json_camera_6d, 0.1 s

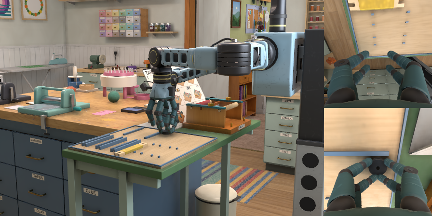R 24 95 1715, 0 98 18, 54 -16 83, 23, tips 21 -19 130, 19 20 131, -19 6 126, -19 -7 127. L 1 46 1380, 1 98 18, 60 -15 78, 38, tips 19 28 131, 19 -26 131, -19 -27 131, -19 27 131. Base. Camera 435, 0 -98 -18
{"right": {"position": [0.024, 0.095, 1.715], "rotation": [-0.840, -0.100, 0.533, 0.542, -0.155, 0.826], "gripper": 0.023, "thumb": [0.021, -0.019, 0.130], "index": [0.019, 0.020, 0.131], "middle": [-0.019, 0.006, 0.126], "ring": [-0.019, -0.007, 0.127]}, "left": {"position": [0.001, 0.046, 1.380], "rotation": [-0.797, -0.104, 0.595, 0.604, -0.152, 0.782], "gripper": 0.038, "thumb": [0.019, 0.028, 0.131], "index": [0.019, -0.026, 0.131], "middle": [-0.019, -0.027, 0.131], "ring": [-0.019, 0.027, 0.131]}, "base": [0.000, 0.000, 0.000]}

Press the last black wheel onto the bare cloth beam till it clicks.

{"right": {"position": [0.026, 0.095, 1.713], "rotation": [-0.840, -0.100, 0.533, 0.542, -0.155, 0.826], "gripper": 0.008, "thumb": [0.019, 0.009, 0.115], "index": [0.019, -0.023, 0.101], "middle": [-0.019, -0.014, 0.114], "ring": [-0.019, 0.015, 0.113]}, "left": {"position": [0.001, 0.046, 1.380], "rotation": [-0.797, -0.104, 0.595, 0.604, -0.151, 0.783], "gripper": 0.038, "thumb": [0.018, 0.028, 0.131], "index": [0.019, -0.027, 0.131], "middle": [-0.019, -0.027, 0.131], "ring": [-0.019, 0.027, 0.131]}, "base": [0.000, 0.000, 0.000]}
